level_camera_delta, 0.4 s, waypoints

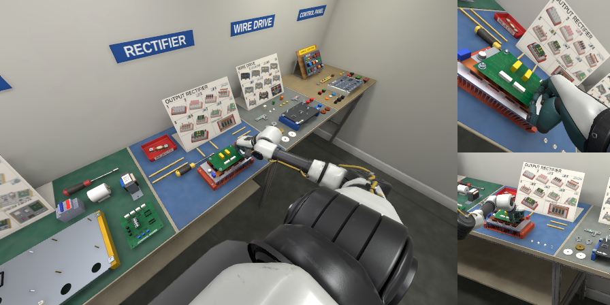R 63 617 538, -6 100 6, -70 -8 71, 1, tips 18 34 107, 18 57 108, 7 43 66, -10 40 58, -21 40 53. Base. Head -40 48. Camera 699, 0 74 67, 100 0 0

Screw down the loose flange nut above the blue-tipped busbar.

R504502498501577500499t501513493i503487492m500501497r500501498l500501499 B500500500
